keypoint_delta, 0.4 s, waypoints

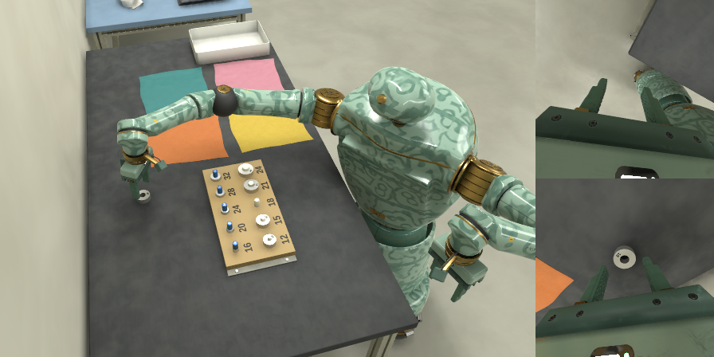R -371 1024 953, -9 100 1, -25 -1 -97, 58. L 398 925 563, 1 100 0, -50 1 86, 57. Base. Camera 1078, 0 72 69, 100 0 0

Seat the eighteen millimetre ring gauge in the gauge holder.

R498539501500499500500499500 L500500500 B500500500
